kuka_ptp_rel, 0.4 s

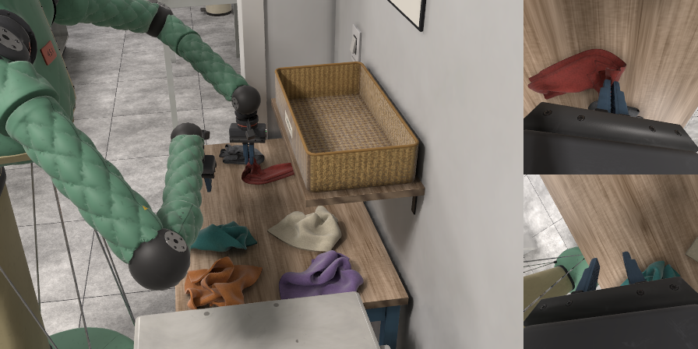R joints 46 40 -85 128 45 -70 11, 481 10 901, 9 37 -93, 97 -25 -1, 43. L joints 55 51 -86 109 61 -76 -41, 643 231 846, 0 -1 -100, -98 22 0, 3. Torso joints 856. Base. Camera 495 -1550 1871, 9 85 -52, 99 -12 -3

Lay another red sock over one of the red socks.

L: PTP_REL {A1 1.49, A2 -3.42, A3 1.69, A4 -6.87, A5 9.34, A6 -6.30, A7 1.90}
L: GRIP(0.0)
